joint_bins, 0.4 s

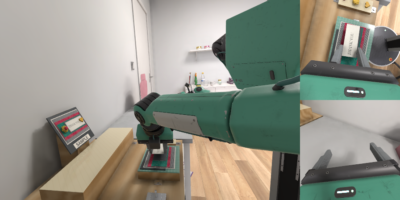R joints -33 -7 60 128 79 -50 101, 288 -539 106, 94 -17 -28, -5 -92 38, 110. L joints 67 30 -88 98 -88 60 -47, 515 -11 70, -17 -50 -85, -95 32 0, 40. Torso joints 677. Base. Camera 631 518 354, -18 -96 -19, -98 20 -7

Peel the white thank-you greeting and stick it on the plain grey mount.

128 128 128 128 128 128 128 255 124 126 127 123 131 129 117 89 128 128 128 128
